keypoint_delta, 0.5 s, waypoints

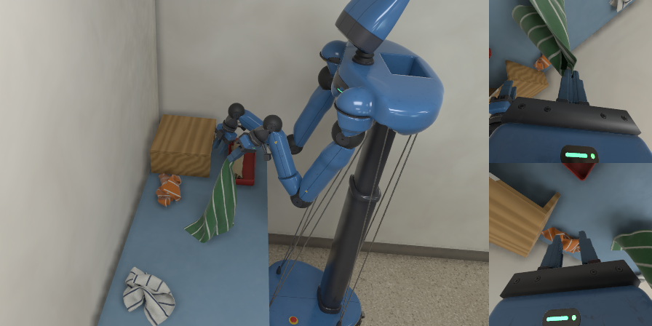R -22 1177 1709, -31 95 1, 66 22 -72, 33. L 36 1022 1426, -65 76 0, -58 -49 -65, 2. Base. Camera 2245, 5 59 81, 100 -9 0

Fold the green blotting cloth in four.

R500495500 L500495500503502503497498497 B500500500
